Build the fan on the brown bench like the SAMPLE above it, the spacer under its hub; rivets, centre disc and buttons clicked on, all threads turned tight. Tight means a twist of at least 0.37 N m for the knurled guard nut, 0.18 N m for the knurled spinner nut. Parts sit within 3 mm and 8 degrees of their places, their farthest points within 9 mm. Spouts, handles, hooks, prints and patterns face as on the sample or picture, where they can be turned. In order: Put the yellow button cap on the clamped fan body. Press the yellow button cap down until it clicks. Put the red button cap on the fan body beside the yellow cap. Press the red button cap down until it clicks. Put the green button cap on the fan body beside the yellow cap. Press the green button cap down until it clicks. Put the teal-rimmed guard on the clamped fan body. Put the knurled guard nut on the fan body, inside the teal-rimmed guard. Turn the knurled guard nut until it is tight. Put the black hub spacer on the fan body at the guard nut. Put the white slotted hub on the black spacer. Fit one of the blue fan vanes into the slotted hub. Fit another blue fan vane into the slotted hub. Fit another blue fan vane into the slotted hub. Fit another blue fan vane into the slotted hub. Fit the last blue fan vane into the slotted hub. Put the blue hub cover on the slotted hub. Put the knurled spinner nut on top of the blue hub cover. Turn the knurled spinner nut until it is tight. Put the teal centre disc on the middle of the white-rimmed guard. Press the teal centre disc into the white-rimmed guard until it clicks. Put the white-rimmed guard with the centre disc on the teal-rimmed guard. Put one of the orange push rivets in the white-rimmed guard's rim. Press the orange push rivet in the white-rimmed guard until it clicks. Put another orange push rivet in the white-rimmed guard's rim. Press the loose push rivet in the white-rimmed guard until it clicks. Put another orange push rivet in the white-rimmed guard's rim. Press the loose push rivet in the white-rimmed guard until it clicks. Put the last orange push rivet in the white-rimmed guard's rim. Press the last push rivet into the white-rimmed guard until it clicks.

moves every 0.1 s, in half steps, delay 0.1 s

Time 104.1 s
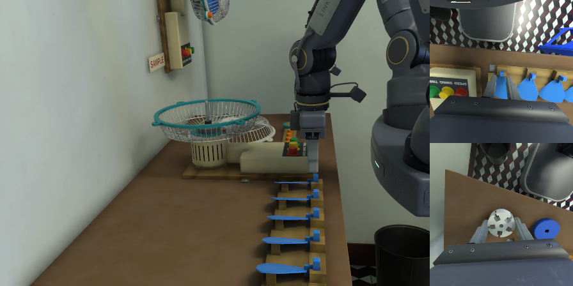C518 R567599590500600500517500402056e615478588 L541587461500600500478500402021e567464424

R495460493
R478450472500502500500
R457452452500504500500
R442448437500506500500
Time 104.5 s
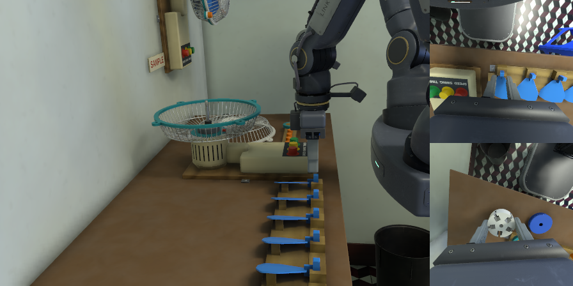C518 R565592587500600500517500401056e617475584 L542587461500600500478500402021e567464424

R435448430500506500500
R433446428500506500500
R435448428500506500500
R432446425500506500500e460508499
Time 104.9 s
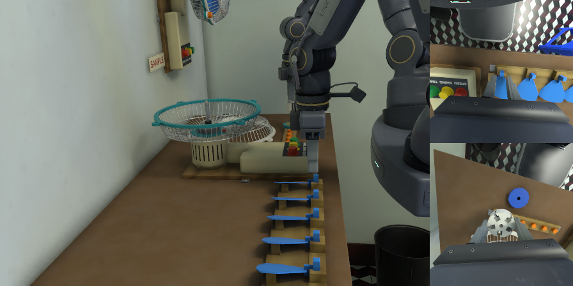C518 R551581573500600501512501401056e611473580 L541587461500600500478500402021e567464424

R433448428498506500500
R432448425498508502500
R433452426500508502500
R432454425500508500500
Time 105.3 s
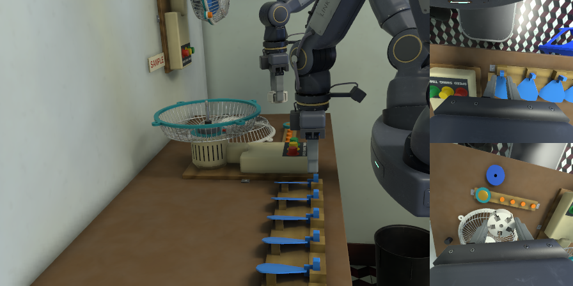C518 R535569557500600500507500400056e601475579 L541587461500600500478500402021e567464424

R430456423500508500500
R430460423500510500500
R430464425500512502500
R428466423500512502500e424526461
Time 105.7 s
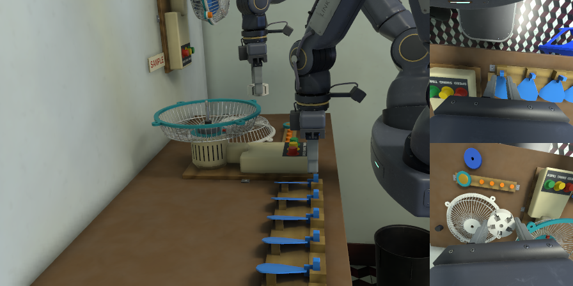C518 R520560540501600500500500400056e586478574 L541587461500600500478500402021e567464424

R428470423500512502500e423528452
R428472421500512502500e425528441
R427472419500514502500e427532431
R430480425500514502500
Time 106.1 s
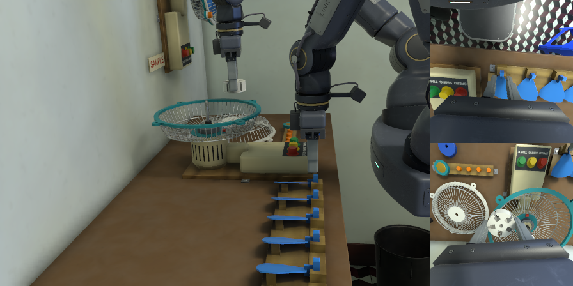C518 R501552520500600500489500401056e565485559 L541587461500600500478500402021e567464424

R435488430500514502500
R452500449502510500500
R470506464500506500500
R486504485500504502500
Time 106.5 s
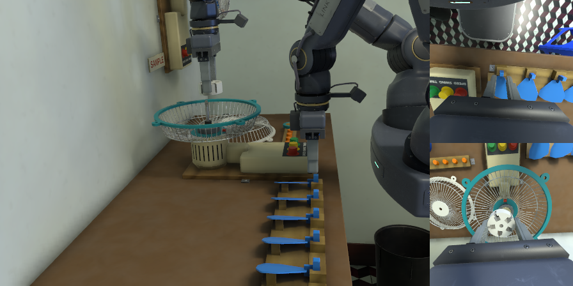C518 R489551507501600501481501402056e556491547 L541587460500600500478500402021e567464424

R496500497
hold
hold
hold
hold
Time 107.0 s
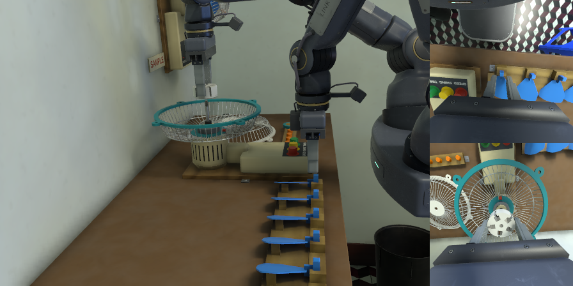C518 R487552505500600501479501402056e555493544 L541587460500600500478500402021e567464424

R504498503
hold
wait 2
R504504501 L502508500
R504508499 L502518500
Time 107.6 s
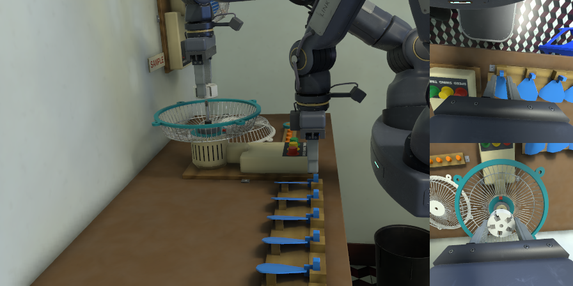C518 R487552506500600501479501402056e555493545 L541587460500600500478500402021e567464424

R502512500 L502522498
R502514500 L502518500
R502520500 L502510500
R502528500 L502502500500500500485
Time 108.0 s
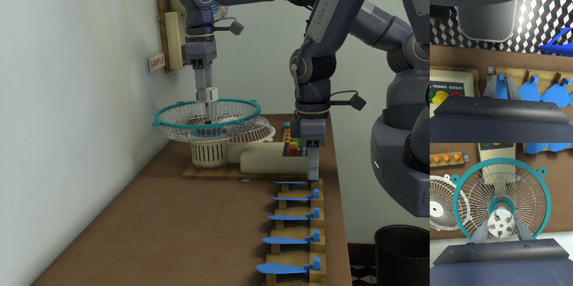C518 R487555506500600500479500402056e555493545 L541592460500600500478500402021e563466427

R504534501
R502534500
R502532500
R504530501
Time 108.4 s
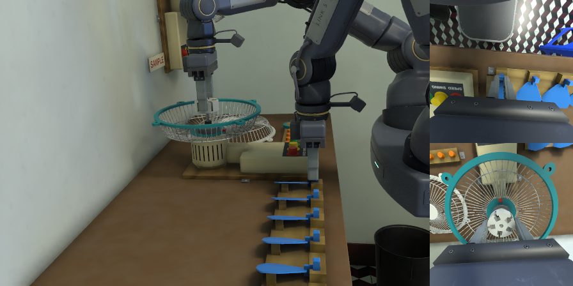C518 R487562506500600501479501402056e554495546 L541592460500600500478500402009e563466427

R504522501
R504512501
R504504501
Re495510505
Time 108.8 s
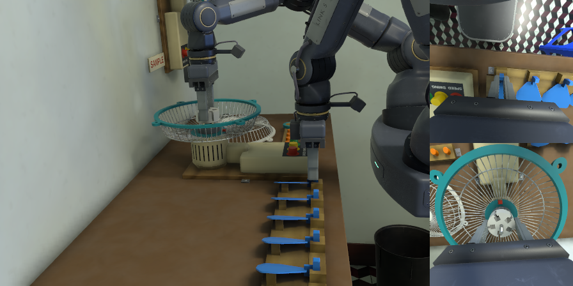C518 R487567506500600501479500402056e553496547 L541592460500600500478500402009e563466427

hold
hold
R504500501498500500521
hold
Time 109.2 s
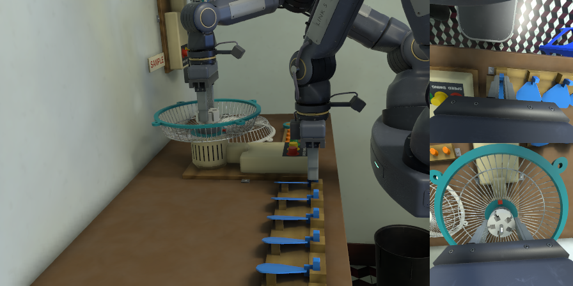C518 R487567506500600501479501402056e553497547 L541592460500600500478500402009e563466427

L502500500
hold
hold
hold
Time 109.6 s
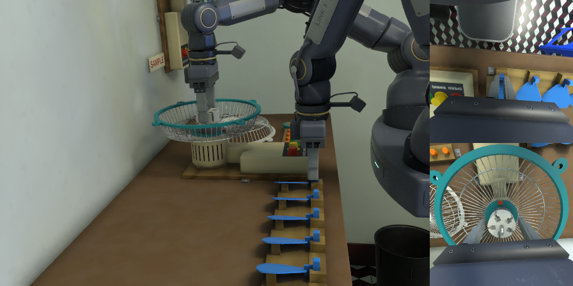C518 R487567506500600500479500402077e553497548 L541592460500600500478500402009e563466427

R500494500 L502496500
R502480500 L502482500
R502464500 L502466500
R502448500 L500450500
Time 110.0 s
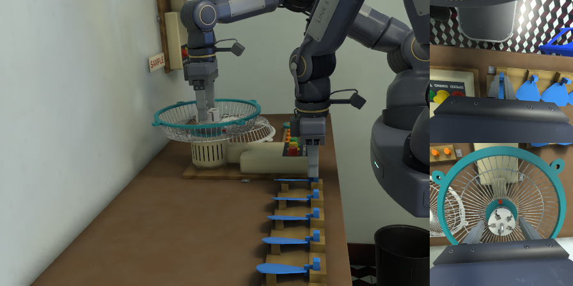C518 R487565506500600500479500402077e553497548 L541589460500600500478500402009e565465426

R504442501500500500496 L492442499500502500500
R510442504 L470440495500504500500
R518450511 L448438493500506500500
R540470527 L434434493500508500500
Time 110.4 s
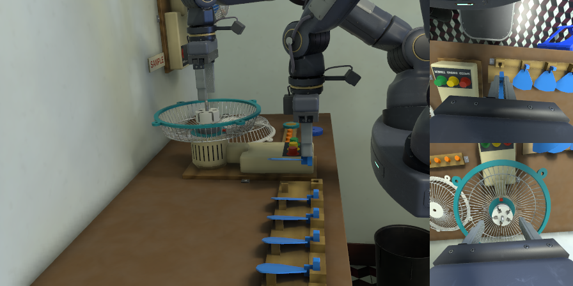C518 R488552506500600500479500402075e555493546 L537577460500600500476500403009e573463419

R566490544500498500500 L426430492500508500500
R582508553 L424428491500508500500
R588518554500498500500 L426430494500508502500
R590524556e569468562 L420436503500508502500
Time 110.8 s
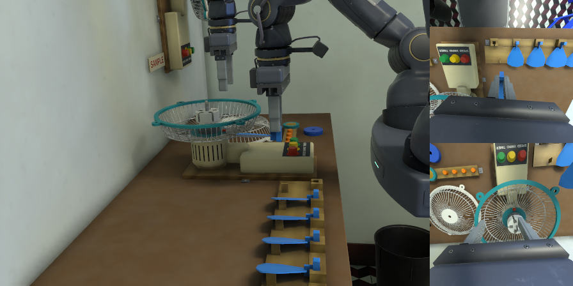C518 R503552516499600500480500402073e566484557 L520561458500600500470501405009e574463416

R588528557500498498500 L416442516500508500500
R584534557500496498500 L413456532500508500500
R582540556 L417470547500508502500
R580546556500498500500 L421482562500508502500
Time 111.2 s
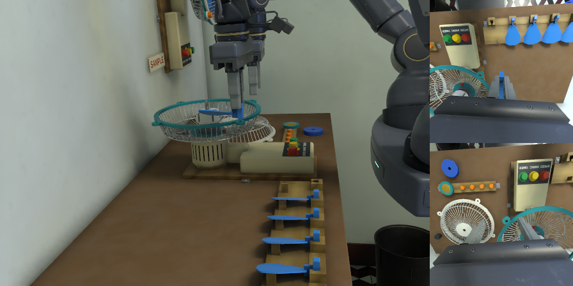C518 R523560530500600500482500402073e586476570 L499550464500600500464501407009e562467423

R574550555500496500500 L429490573500508502500
R572554557 L438498581500506502500
R569558558500498498500 L448504589500506502500
R570558556500496498500 L466510596500506502500
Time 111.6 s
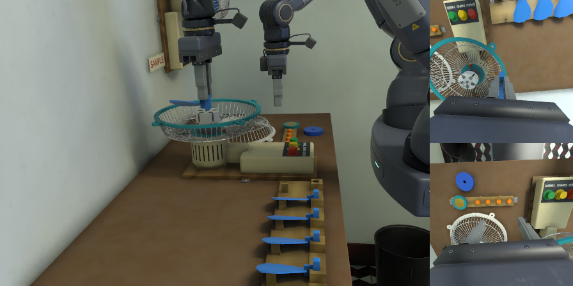C518 R537571541500600500484500401073e595473574 L486549479500600500459500409009e551473433

R568556554500496500500e537500519 L479514598500506502500
R568556554 L490514594502506500500
R568556554500498500500 L500516585502504500500
R564552551500496500500 L501512563
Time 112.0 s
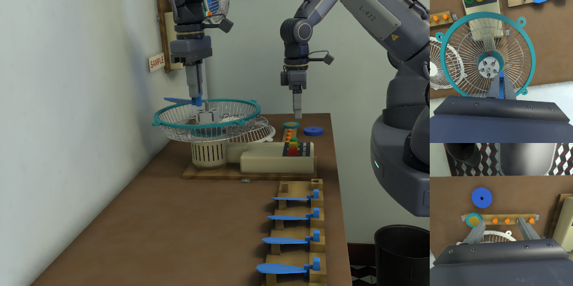C518 R554585555500600500486499401073e606472578 L482553502500600500455500411009e541484452

R559548547 L503508543500502502500
R545536534502498500500 L501504518
R529522521 L502500502502502500500
R514510511 L501498496
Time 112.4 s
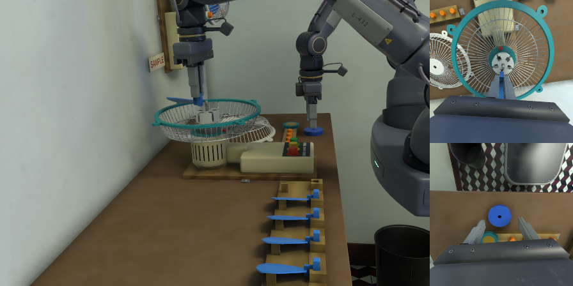C518 R563594563499600500488500401073e609473579 L482554509500600500454499411009e541487457

hold
hold
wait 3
R501498496 L501498496
hold
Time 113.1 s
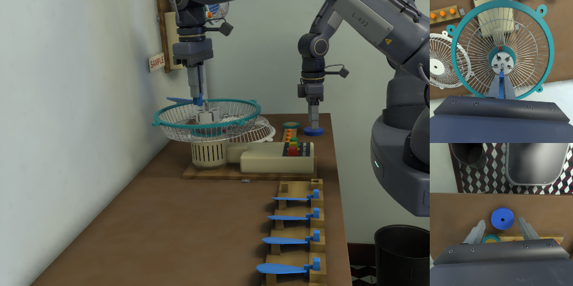C518 R564594564500600500488500401073e609473580 L482554508500600500454500411009e541487456

hold
R500500498 L502498498
hold
R500498498
L503506496500498500500
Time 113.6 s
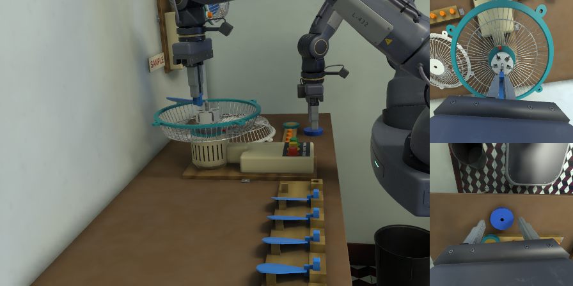C518 R564595563500600500488500401073e608473580 L482554508500600500454500411009e541487456

L503512496500498498500
L503514496
L502516498
L502522498
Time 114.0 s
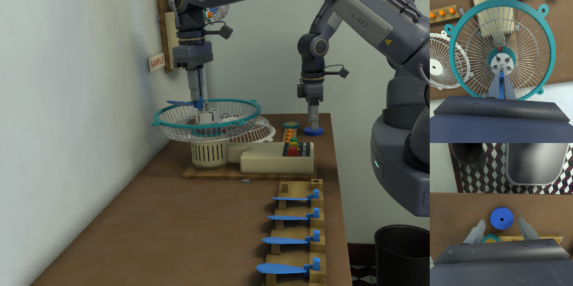C518 R564594563500600500488500401073e608473580 L482556508501600500454501411009e540487456

L502528498
L502522498
L503514496
L501506496
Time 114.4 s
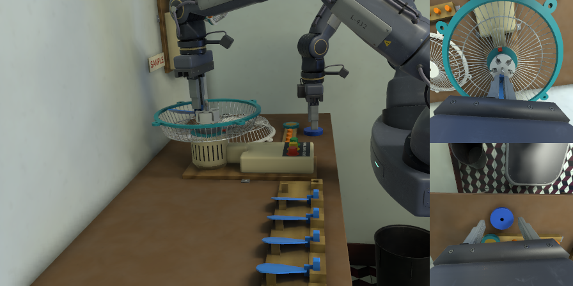C518 R564594563500600500488500401073e608473580 L482562508501600500454501411009e539488456

hold
hold
hold
L502502498500500500517
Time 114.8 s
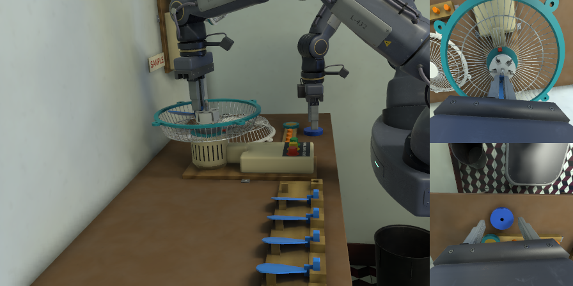C518 R564594563500600500488500401073e608473580 L482562508501600501454501411009e539488456

hold
hold
hold
hold
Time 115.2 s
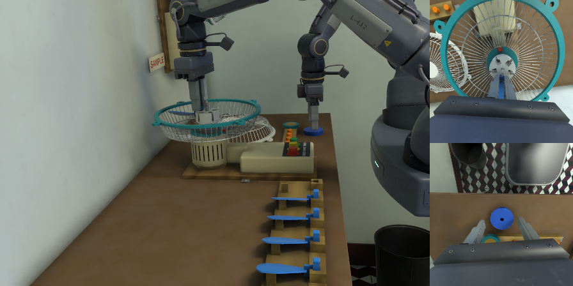C518 R564594563500600500488500401073e608473580 L482562508501600500454501411017e539488456

hold
L502488498
L502472498
L506458491500498500496
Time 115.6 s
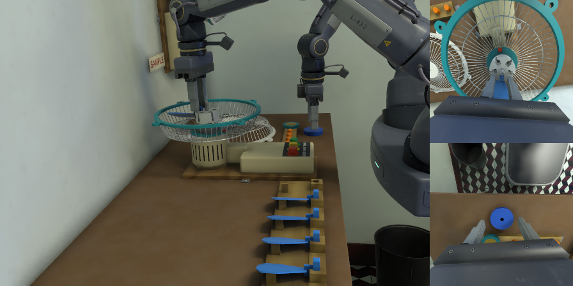C518 R564594563500600500488500401073e609473580 L482560508501600500454501411026e540488456

L512448478500496500500
L525450458500494500500
L543462438500492500500e533450439
L557482425500490500500
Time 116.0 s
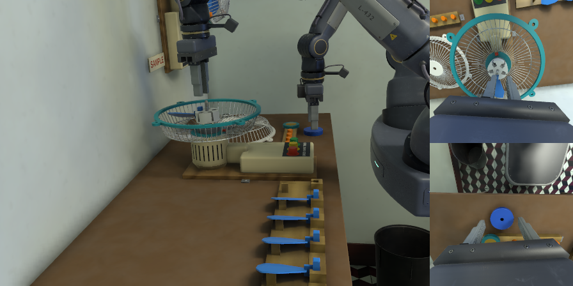C518 R564594563500600500488500401073e609473580 L488550500501600500459501409022e545479448

L564502422500492500500
L566516422500492500500
L566524424498492500500
L563532426498492500500
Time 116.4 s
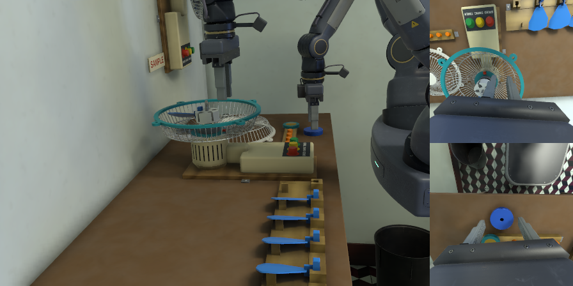C518 R564594563500600500488500401073e608473580 L500552485500600500464500407022e554471436

L563540426500492500500
L561546429500494498500
L558552433500494498500
L558556435500494500500
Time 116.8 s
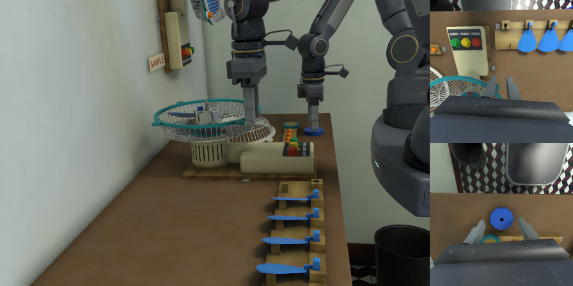C518 R564594563500600500488500401073e608473580 L513562469500600500469500405022e564466425

L556556434500494500500
L556556434500494500500
L556556434500494500500
L553554438498494500500
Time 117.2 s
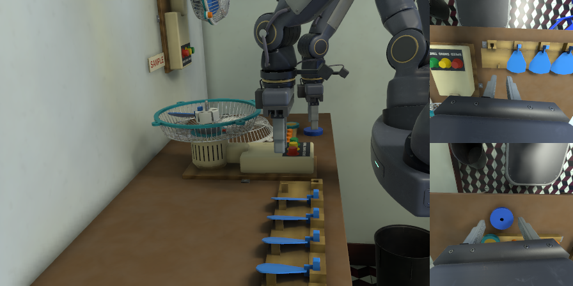C518 R564594563500600500488500401073e608473580 L526575455500600501474501404022e570464418

L551552440498494500500
L545542449500494500500
L532528465
L517516481500498500500
